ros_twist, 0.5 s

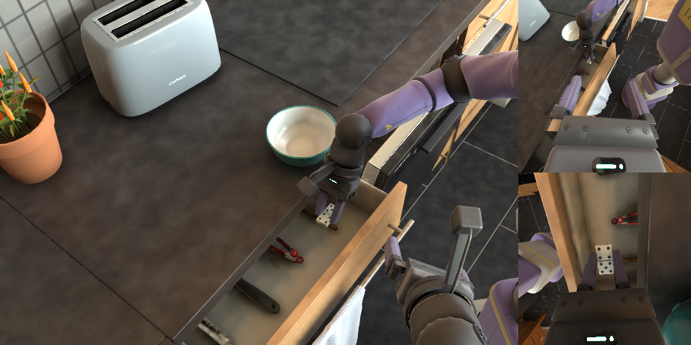R 356 -209 886, 29 28 -91, 71 -70 1, 23. L 295 69 1180, -16 -84 -52, -89 35 -28, 68. Camera 477 398 1792, 0 -62 -78, -99 10 -8

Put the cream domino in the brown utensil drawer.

right_twist: {linear: {x: -0.005, y: 0.001, z: -0.091}, angular: {x: -0.02, y: 0.05, z: -0.01}}
right_gripper: {position: 0.000}
left_twist: {linear: {x: 0.000, y: 0.000, z: 0.000}, angular: {x: 0.00, y: 0.00, z: 0.00}}
left_gripper: {position: 0.068}
